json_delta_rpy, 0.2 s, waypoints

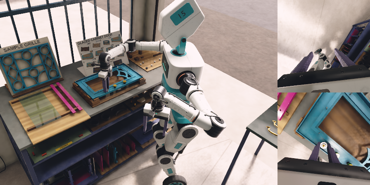R 532 -94 76, 0 0 -100, -41 -91 0, 30. L 261 419 170, 0 0 -100, 94 -35 0, 95. Base. Camera 465 1294 1123, -10 -78 -61, -100 9 4

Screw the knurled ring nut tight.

{"right": {"position": {"x": 0.0, "y": -0.1, "z": 0.0}, "rotation": {"roll": 0.0, "pitch": 0.0, "yaw": -27.5}, "grip": 0.21}, "left": {"position": {"x": -0.3, "y": 0.0, "z": -0.3}}}
